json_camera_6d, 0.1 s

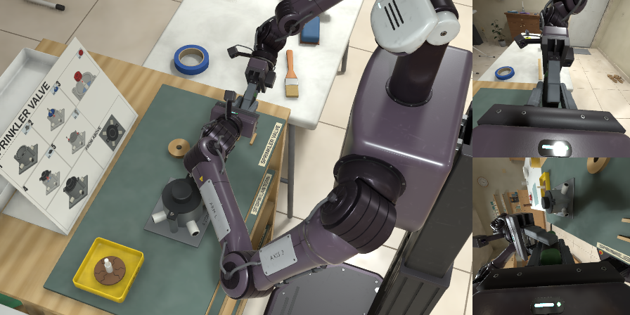R 25 -123 1622, -32 93 -20, 11 25 96, 29. L 27 -138 1624, 34 -48 81, 93 32 -20, 33. Base. Camera 1434, 1 -58 -81
{"right": {"position": [0.025, -0.123, 1.622], "rotation": [-0.941, -0.283, 0.186, 0.114, 0.252, 0.961], "gripper": 0.029}, "left": {"position": [0.027, -0.138, 1.624], "rotation": [0.164, -0.817, -0.553, 0.927, 0.318, -0.196], "gripper": 0.033}, "base": [0.000, 0.000, 0.000]}

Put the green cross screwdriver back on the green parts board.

{"right": {"position": [0.025, -0.123, 1.622], "rotation": [-0.941, -0.285, 0.185, 0.111, 0.255, 0.960], "gripper": 0.056}, "left": {"position": [0.028, -0.138, 1.623], "rotation": [0.160, -0.815, -0.557, 0.926, 0.320, -0.202], "gripper": 0.000}, "base": [0.000, 0.000, 0.000]}
